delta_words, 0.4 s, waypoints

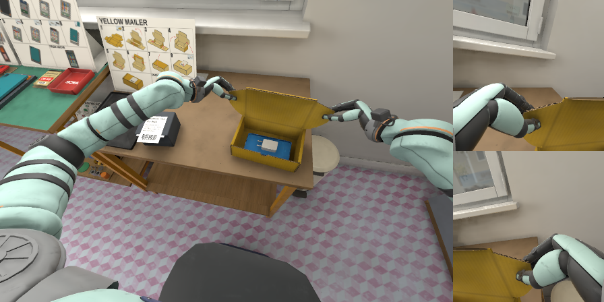R 262 379 338, -71 57 41, 50 0 87, 1, tips 13 30 105, 18 43 106, 4 46 105. L 1 380 431, 81 57 -12, -15 0 -99, 0, tips 13 -31 104, 18 -42 104, 4 -44 106. Base. Head 14 45. Camera 1243, -5 86 51, 100 6 0

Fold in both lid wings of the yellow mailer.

R left 1 down 1 near 1 cw 1 close 1t502520492i499491495m501491496 L right 1 near 1 ccw 1t502482493i499508496m501510495 B500500500 E499500
